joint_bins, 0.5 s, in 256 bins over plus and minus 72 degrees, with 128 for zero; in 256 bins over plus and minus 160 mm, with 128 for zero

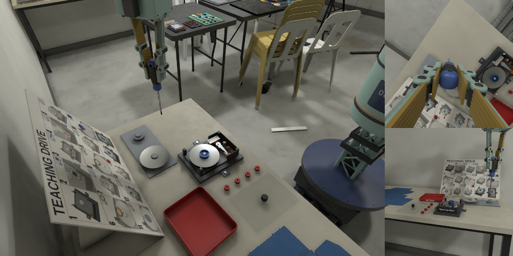R joints 23 53 61 0 66 -52, 944 -385 1022, 0 1 -100, -49 87 1, 30. Torso joints 130. Base. Camera 1180 197 1360, -39 -62 -68, -84 55 -3

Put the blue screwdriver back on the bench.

134 139 113 128 132 201 31 128 128 128 128
